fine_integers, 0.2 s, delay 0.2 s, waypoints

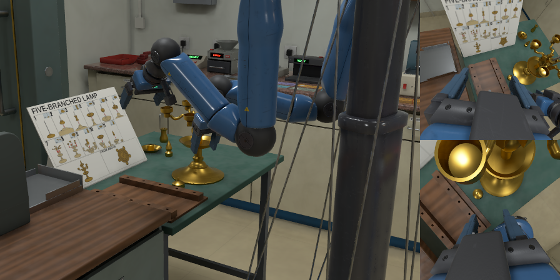R 434 23 157, 39 -12 -91, -25 -97 2, 58. L 480 232 324, 69 -16 -71, -23 -97 0, 94. Base. Camera -761 1186 673, 68 -68 -28, -70 -71 2
43443,2309,15738,29763,-3674,6388,5764,47990,23216,32437,28058,-3264,11621,9381,0,0,0

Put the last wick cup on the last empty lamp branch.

47575,5286,9087,29263,-3704,7927,5764,47969,23141,32423,28032,-3293,11578,9381,-6,22,2
